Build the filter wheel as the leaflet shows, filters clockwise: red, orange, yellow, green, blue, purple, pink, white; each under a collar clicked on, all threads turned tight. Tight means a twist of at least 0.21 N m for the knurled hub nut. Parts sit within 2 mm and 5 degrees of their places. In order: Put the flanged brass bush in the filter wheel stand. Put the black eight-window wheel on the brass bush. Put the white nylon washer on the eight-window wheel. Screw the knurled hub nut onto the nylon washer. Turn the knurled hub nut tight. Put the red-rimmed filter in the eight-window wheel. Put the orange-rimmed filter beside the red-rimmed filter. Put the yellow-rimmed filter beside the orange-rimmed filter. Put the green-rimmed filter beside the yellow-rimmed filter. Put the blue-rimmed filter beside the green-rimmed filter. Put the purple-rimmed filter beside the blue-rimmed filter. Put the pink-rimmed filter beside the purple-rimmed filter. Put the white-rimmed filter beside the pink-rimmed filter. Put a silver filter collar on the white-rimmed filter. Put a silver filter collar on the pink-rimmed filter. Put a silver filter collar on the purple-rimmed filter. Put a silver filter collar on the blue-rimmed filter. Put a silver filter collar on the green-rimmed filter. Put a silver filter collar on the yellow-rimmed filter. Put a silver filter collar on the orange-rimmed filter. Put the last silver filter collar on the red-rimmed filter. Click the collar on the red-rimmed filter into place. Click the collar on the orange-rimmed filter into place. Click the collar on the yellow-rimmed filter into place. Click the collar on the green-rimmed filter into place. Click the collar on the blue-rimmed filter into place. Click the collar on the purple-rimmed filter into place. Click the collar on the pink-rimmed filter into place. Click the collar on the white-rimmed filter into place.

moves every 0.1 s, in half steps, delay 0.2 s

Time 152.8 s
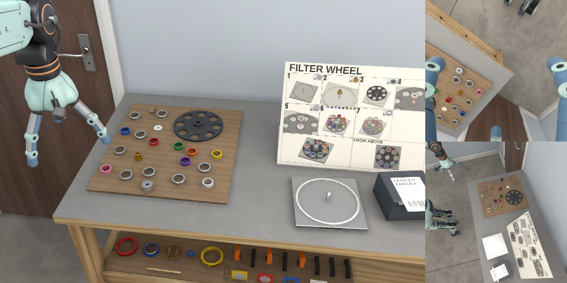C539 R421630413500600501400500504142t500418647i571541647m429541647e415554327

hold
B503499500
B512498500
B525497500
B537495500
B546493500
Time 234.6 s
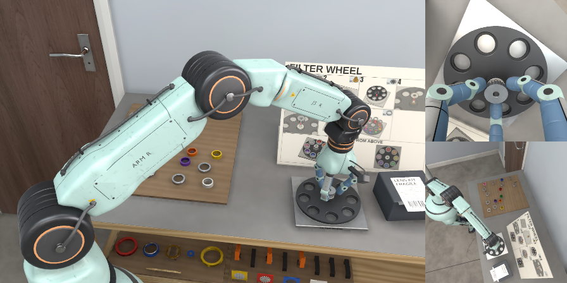C539 R572697438500600500400500502032t500476646i521512647m479512646e499598407

Rt500509496i488493494m511493495
R500500500500508500500t500513494i484491491m516491492
R500500500500544500500t500512495i485491492
R500498500500582500500
R500498500500598500500i485493493m513491493
R500498500500602500500
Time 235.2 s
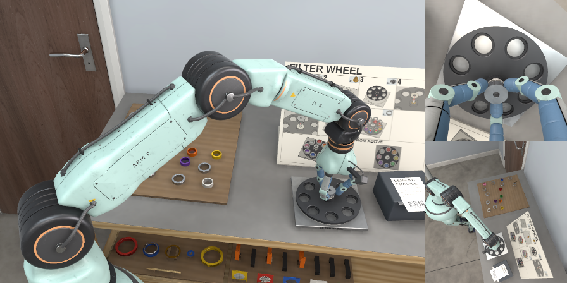C539 R572697438500600500401500517026t500479646i519510646m482511645e499598407

R500498500500604500500
R500498500499604501500
R500498500499604501500
R500498500499604499500
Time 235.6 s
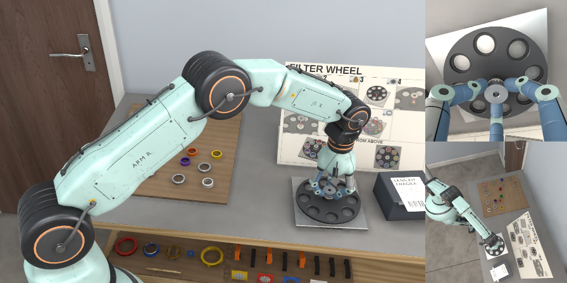C539 R572697438500600501440500580026t500479646i519510646m482511645e499598407

R500498500499606499500
R499498501500604500500
R500498500500602500500m512490493
R500498500500604500500
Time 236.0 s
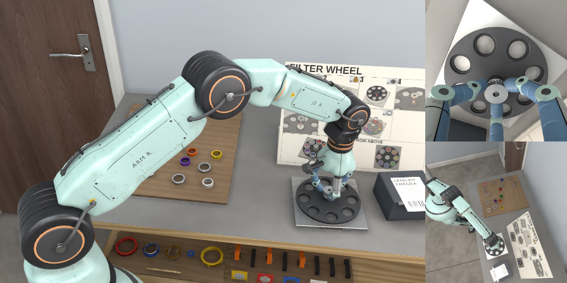C539 R572697438500600500515500599026t500479646i519510646m482511645e499598407

R500498500500604500500
R500498500500602500500
R500498500500604500500
R500498500500606500500
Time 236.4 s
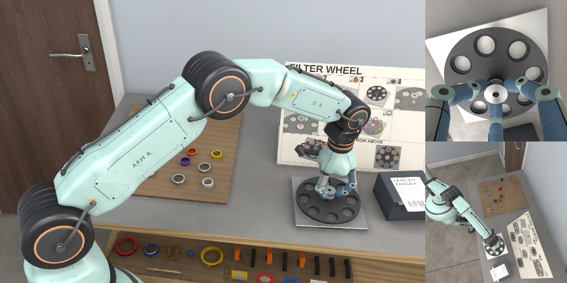C539 R572697438500600500580500560026t500478646i518510646m482511645e499598407

R500498500500604500500
R500498500499602499500
R500498500499604499500
R499498501500604500500
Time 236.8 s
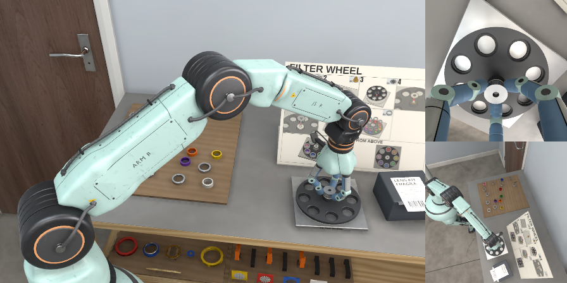C539 R572697438500600500599500486026t500479646i518510646m482511645e499598407

R500498500500602500500
R500498500500604500500
R500498500500604500500
R500498500499606499500
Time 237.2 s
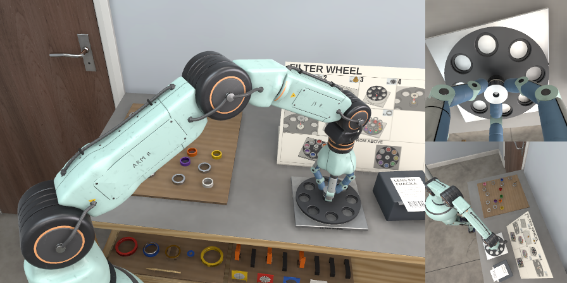C539 R572697438500600500561500421026t500479646i518510646m482511645e499598407

R500498500499604499500
R499498501500602500500
R500498500500604500500
R500498500500598500500
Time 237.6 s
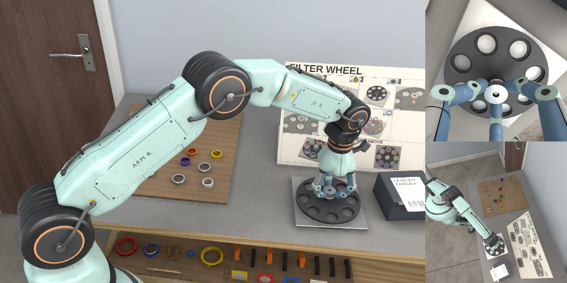C539 R572697438500600500487500401026t500479646i518510646m482511645e499598407

R499498501500560500500
R500498500500522500500
hold
hold
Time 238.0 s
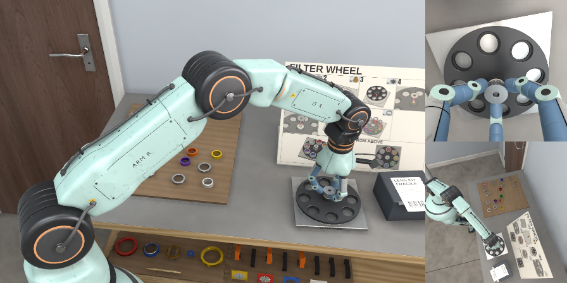C539 R572697438500600501430501429026t500479646i518510646m482511645e499598407

hold
Rt500511495i487493494
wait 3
Rt500506498i493496497m507495497
Rt500499500i499500500m501500500
Rt500498500i502501500m498501500
R500498500t500496500i503502500m497502500
hold
hold
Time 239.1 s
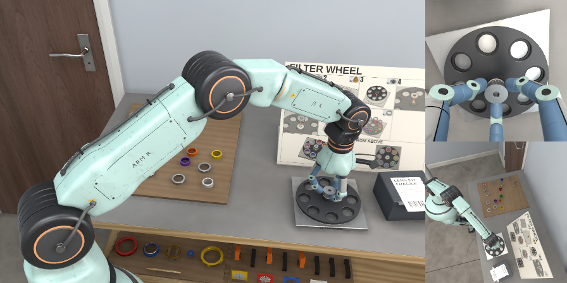C539 R572697438500600501429501430030t500477646i520511646m480512646e499598407

Rt500499500i502501500m499500500
Rt500499500m498500500
R500500500500476500500t500499500m498501500
R500500500500434500500t500499500i501501500
R500500500500406500500
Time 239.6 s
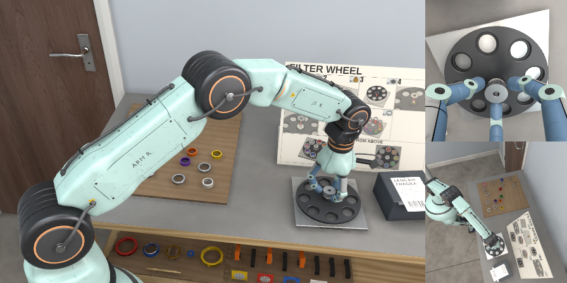C539 R572697438500600501429501430036t500474646i523513646m478513646e499598407

R500500500500398500500
R500500500500398500500
R500500500500396500500
R500500500500396500500
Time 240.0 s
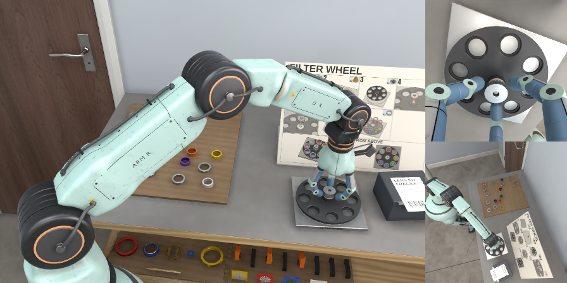C539 R572697438500600500482500402038t500473646i523514646m476514646e499598407

R500500500500396500500
R500500500501398501500
R500500500501398501500
R500500500500398500500
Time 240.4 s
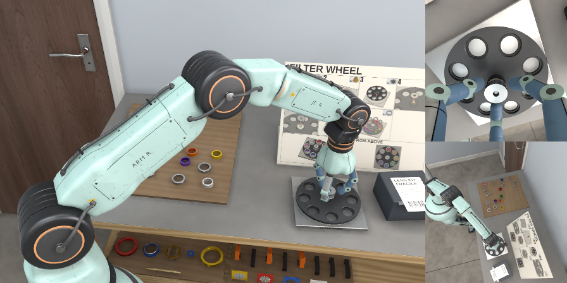C539 R572697438500600500557500418038t500473646i523514646m476514646e499598407

R500500500500398500500
R500500500500396500500
R500500500501396501500
R500500500501398501500
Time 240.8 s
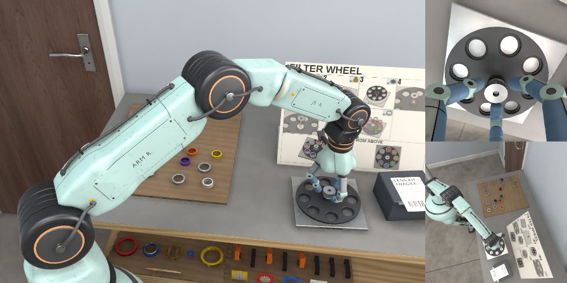C539 R572697438500600500598500482038t500473646i523514646m476514646e499598407

R500500500500396500500
R500500500500396500500
R500500500500398500500
R500500500500398500500
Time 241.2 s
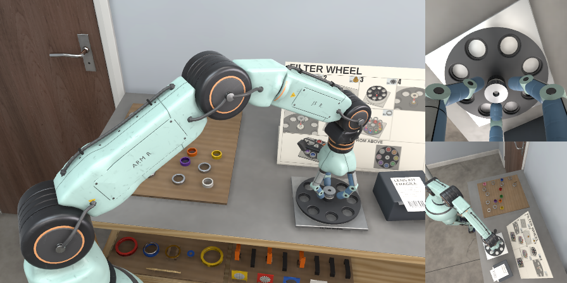C539 R572697438500600500582500557038t500473646i523514646m476514646e499598407

R500500500500396500500
R500500500500396500500
R500500500501396501500
R500500500501398501500
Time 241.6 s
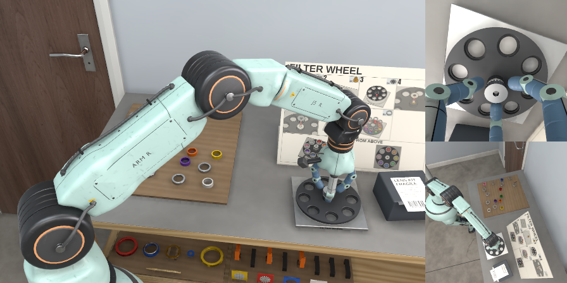C539 R572697438500600500519500598038t500473646i523514646m476514646e499598407

R500500500500398500500
R500500500500396500500
R500500500500396500500
R500500500501398499500
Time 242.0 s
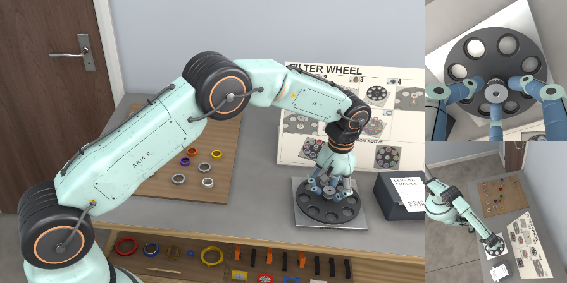C539 R572697438500600500444500583038t500473646i523514646m476514646e499598407

R500500500501396499500
R500500500500422500500
R500500500500462500500
hold
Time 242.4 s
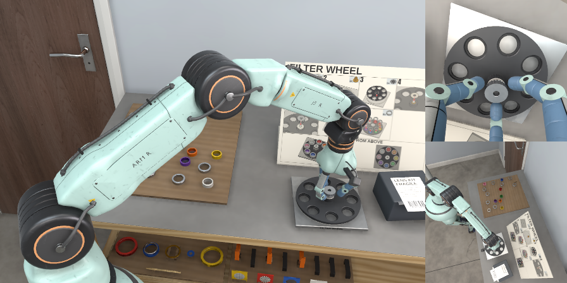C539 R572697438500600500402500519038t500473646i523514646m476514646e499598407

hold
hold
hold
hold
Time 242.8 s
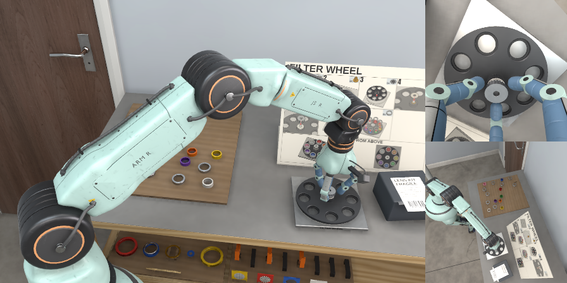C539 R572697438500600500400500502038t500473646i523514646m476514646e499598407

R500502500
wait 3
Rt500504500i497498500m503498500
hold
Rt500504500i497498500
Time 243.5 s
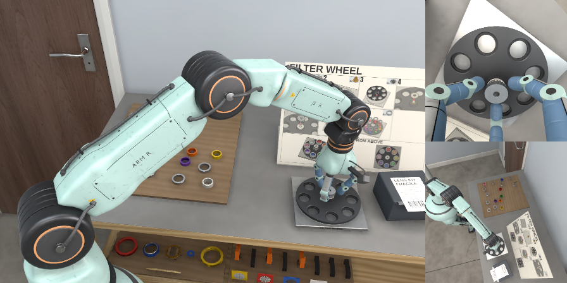C539 R572697438500600500400500502038t500473646i523514646m476514646e499598407

Rt500503500i497498500m503498500
Rt500501500i499499500m501499500
Rt500505498i494496497m506496498
Rt500508496i489494495m510494495
Rt500506497i492495496m507496496
R500500500500524500500t500507497i491495496m508495496
R500500500500564500500m509495496
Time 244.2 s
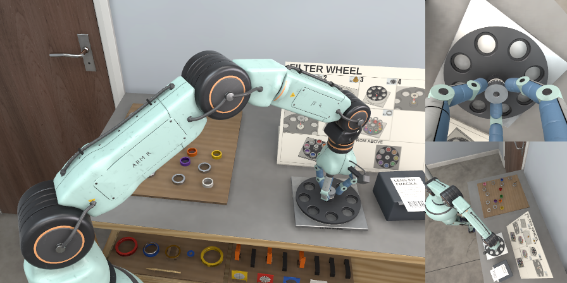C539 R572697438500600500400500502028t500478646i519511646m481511646e499598407

R500498500500592500500t500508497i490495496
R500498500500602500500i489494495m509494496
R500500500499604501500t500510496i487494494m511493495
R499500501499604501500t500511496i486493493m512491494
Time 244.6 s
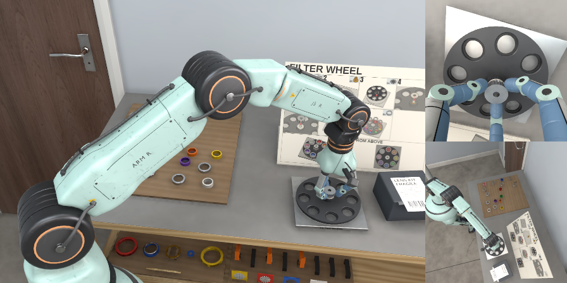C539 R572697438500600500410500543027t500479646i519510646m482511645e499598407

R499498501500604500500
R500498500500602500500
R500500500500604500500t500511495
R500500500499604499500
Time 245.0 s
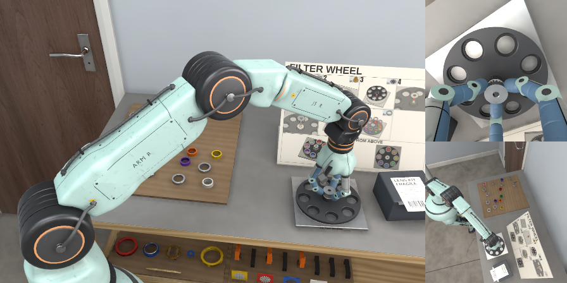C539 R572697438500600500466500594026t500479646i518510645m482511645e499598407

R500498500500602500500
R500500500500604500500
R500500500500604500500
R500498500500604500500
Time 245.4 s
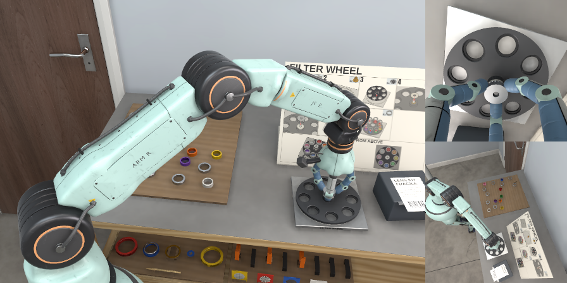C539 R572697438500600500542500591026t500479646i518510645m481511645e499598407

R500498500500604500500
R500500500500604500500
R500500500500602500500
R500498500500604500500
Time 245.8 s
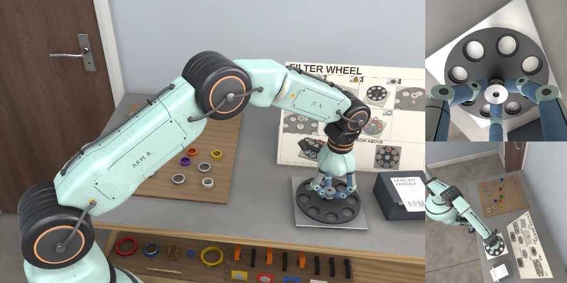C539 R572697438500600500594500534026t500479646i518510645m481511645e499598407

R500498500500604500500
R500500500499602499500
R500500500499604499500
R500498500500604500500
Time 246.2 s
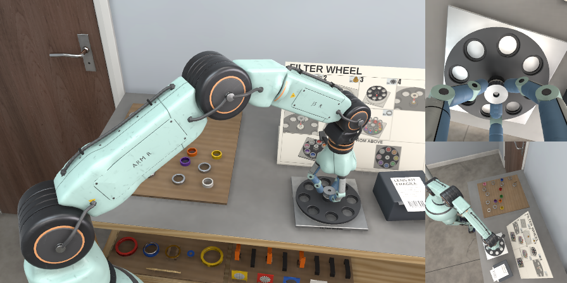C539 R572697438500600500591500459026t500479646i518511645m481511645e499598407

R500498500500604500500
R500500500500604500500
R500500500500604500500
R500498500500604500500
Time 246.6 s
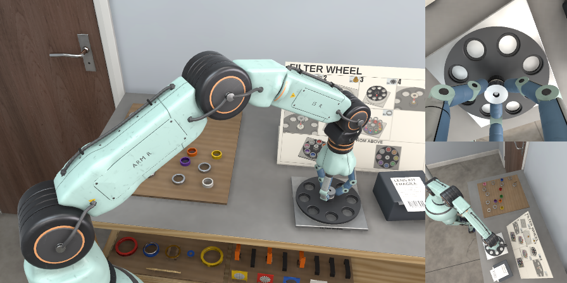C539 R572697438500600500535500406026t500479646i518511645m481511645e499598407

R500498500500604500500
R500500500499604499500
R500500500497580500500
R500498500499540501500
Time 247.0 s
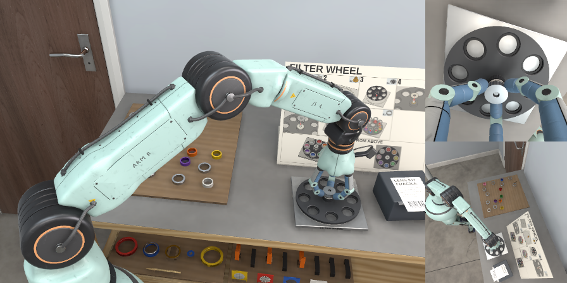C539 R572697438500600501459501409026t500479646i518511645m481511645e499598407

hold
hold
hold
hold
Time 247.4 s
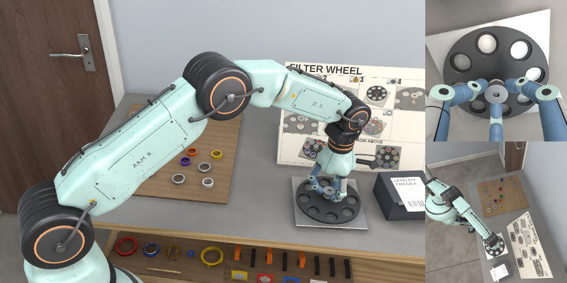C539 R572697438500600500429500430026t500479646i518511645m481511645e499598407

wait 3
Rt500505498i493496497m507495497
Rt500499500i499500500m501500500
Rt500498500i502501500m498501500
R500498500t500497500i503502500m497502500
hold
hold
R500500500500476500500t500498500i501501500
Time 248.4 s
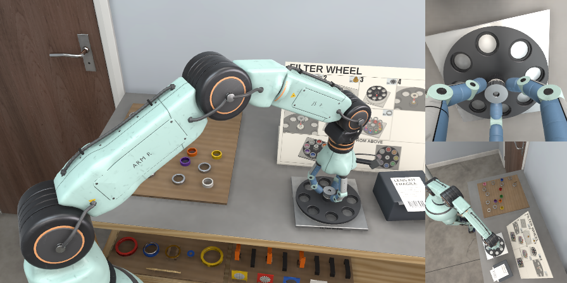C539 R572697438500600500429500430032t500476646i521512646m479512646e499598407

R500500500501436499500i502501501m499501501
R499500501501406499500t500498501
R500500500500398500500m498501501
R500500500500396500500m499500500
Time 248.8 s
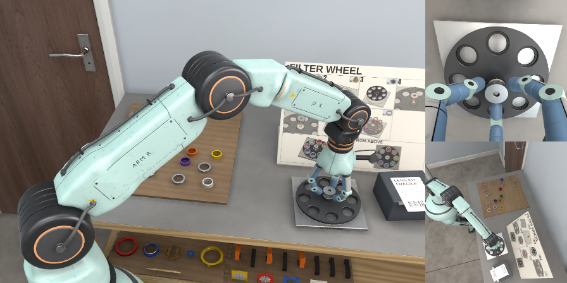C539 R572697438500600500454500411036t500474646i522513646m478513646e499598407

R500502500501396501500
R500500500501396501500
R500500500500396500500
R500500500500396500500
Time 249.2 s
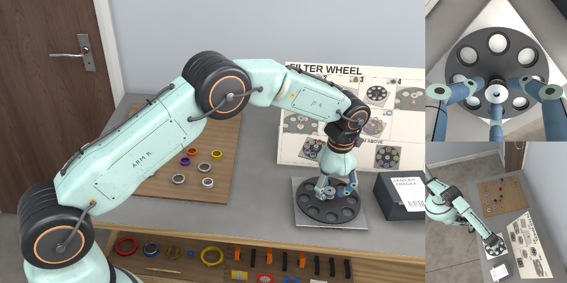C539 R572697439500600500531500405038t500473647i523514647m476514647e499598407

R500500500500398500500
R500500500500398500500
R500500500500398500500
R500500500500396500500
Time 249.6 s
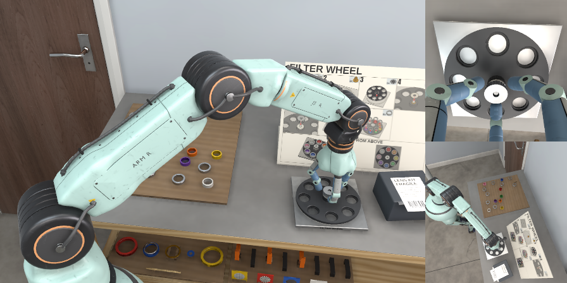C539 R572697439500600500589500454038t500473647i523514647m476514647e499598407

R500500500501398501500
R500500500501394501500
R500500500500396500500
R500500500500396500500
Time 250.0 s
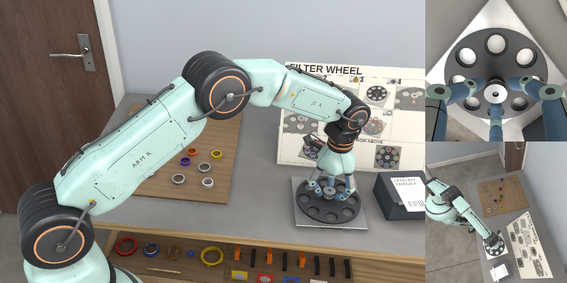C539 R572697439500600500595500530038t500473647i523514647m476514647e499598407

R500500500500398500500
R500500500500396500500
R500500500500396500500
R500500500500396500500
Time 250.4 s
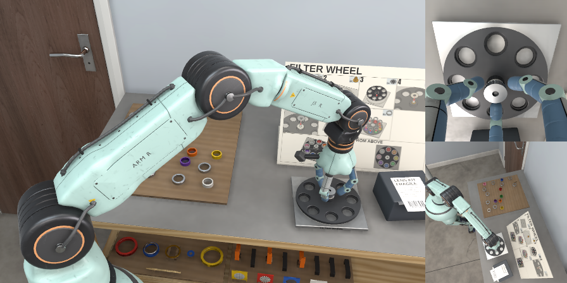C539 R572697439500600500546500589038t500473647i523514647m476514647e499598407

R500500500500396500500
R500500500500398500500
R500500500500396500500
R500500500500398500500
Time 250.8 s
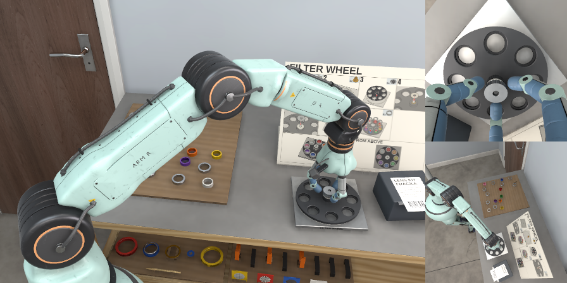C539 R572697439500600500470500595038t500473647i523514647m476514647e499598407

R500500500500396500500
R500500500501396501500
R500500500501396501500
R500500500500422500500
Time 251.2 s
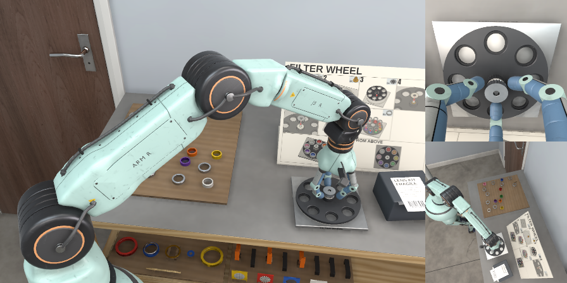C539 R572697439500600500411500546038t500473647i523514647m476514647e499598408

R500500500500462500500
R500500500500490500500
hold
hold
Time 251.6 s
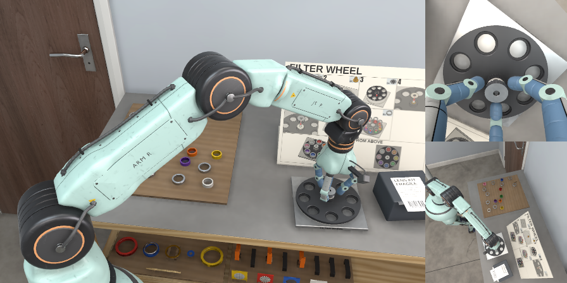C539 R572697439499600500400499502038t500473647i523514647m476514647e499598408

hold
Rt500505500i496497500m504498500
hold
Rt500506500i496497500m504498500
Rt500506500i495498500m504497500
Rt500501500i499500500m504497500
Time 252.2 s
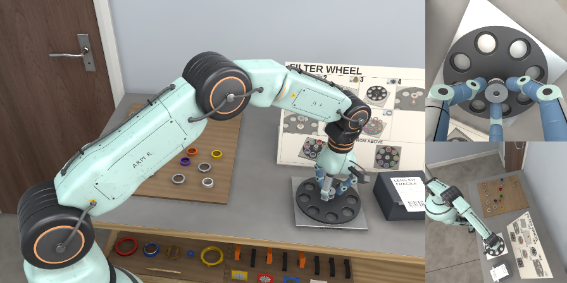C539 R572697438500600500400500502031t500477647i521512647m479512647e499598407

Rt500503499i498499499m501499499
Rt500513494i485491492m514492493
Rt500522489i475485484m524487485
R500500500500506500500t500522489i474485484m525486485
R500498500500540500500m524486485
R500498500500578500500
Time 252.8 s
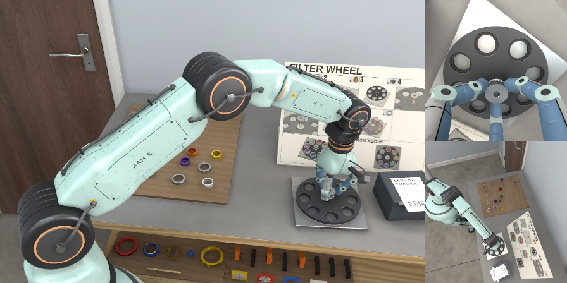C539 R572697438500600500400500503026t500480647i518511646m482511646e499598407

R500498500499596499500
R499498501499598499500t500523488i472484482m526483483
R499498501500598500500t500526485i469483478m528481479
R499498501500598500500t500528483i466482475m531480476
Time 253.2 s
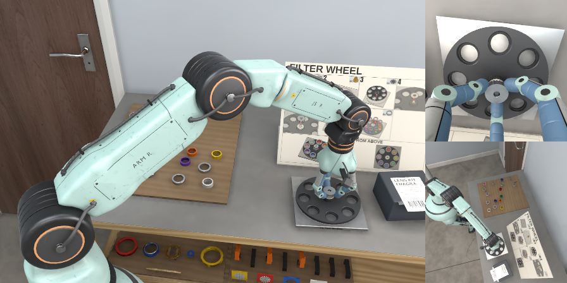C539 R572697438500600500417500556025t500480647i519510646m483511646e499598407

R500498500500598500500
R499498501500596500500
R499498501500596500500i467482476
R499498501500596500500
